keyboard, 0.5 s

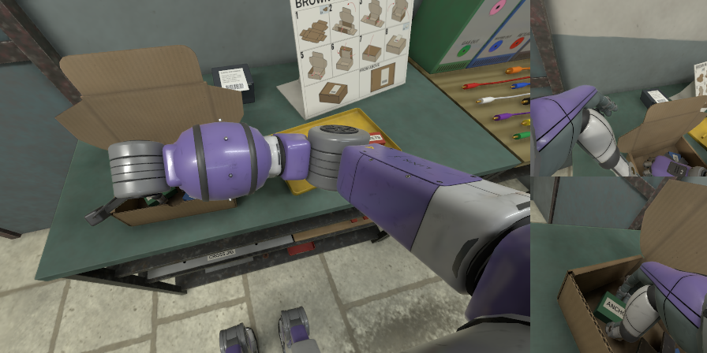R -249 425 227, 0 100 1, -67 -1 74, 33, tips 15 22 124, 21 70 125, 4 71 125, -12 70 121. L -390 158 240, 61 79 7, 16 -4 -99, 96, tips 15 12 123, 21 -106 124, 4 -106 125, -13 -107 122. Base. Head -14 58. Camera 450, 0 84 54, 100 0 0

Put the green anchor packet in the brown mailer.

R> f5 z13 thumb -1 -20 3 index 0 17 2 middle 0 10 1 ring 0 11 0
